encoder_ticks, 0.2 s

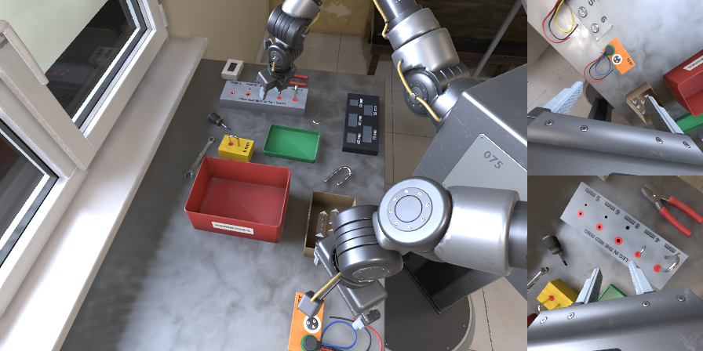R joints 4 122 -40 124 -50 -11 15, 264 -664 114, 6 -35 -93, -98 -18 0, 48. L joints 144 -9 -132 100 -29 45 -156, 457 -17 258, 0 0 -100, 0 -100 0, 110. Torso joints 652. Camera 623 72 846, -22 -51 -83, -90 44 -4
2091,3439,1590,3458,1485,1925,2218,48,3688,1941,547,3187,1717,2554,274,110,652

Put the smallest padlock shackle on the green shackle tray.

2178,3454,1459,3497,1564,1844,2074,48,3688,1941,548,3187,1716,2554,274,110,652
